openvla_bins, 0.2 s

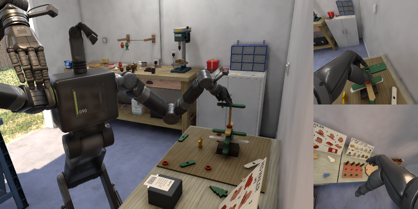R -303 -63 630, 4 94 33, 60 25 -76, 96, tips 15 -12 123, 21 106 124, 4 106 125, -13 107 122, -28 104 102. L 397 -6 1322, 55 83 7, -38 32 -87, 13, tips 15 -26 124, 15 -63 126, 7 -45 63, -10 -43 56, -22 -42 51. Base. Camera 739, -4 -94 -33

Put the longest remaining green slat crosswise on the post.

128 128 128 128 128 128 255 128 128 128 128 128 128 128 128 128 128 128 128 128 128 128 128 131 129 128 128 128 0 128 128 128 128 128 128 128 128 128 128 128 128 128 128 128 128 128 128
